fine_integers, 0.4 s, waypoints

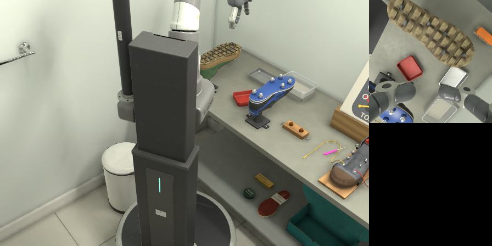R 600 -45 344, -1 -1 -100, 100 5 -1, 30, tips 0 -32 158, 30 124 157, 0 21 160, -30 125 157. Base. Camera -1080 -454 1176, 72 28 -64, 37 -93 1
60041,-4530,34395,21644,22759,-188,2999,0,-3205,15754,3034,12439,15679,0,2124,16034,-3034,12467,15684,0,0,0

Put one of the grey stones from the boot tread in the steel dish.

63773,729,32381,25176,18724,-28,2280,0,-2632,15728,3034,12342,15776,0,1775,15881,-3034,12477,15748,-8,0,5
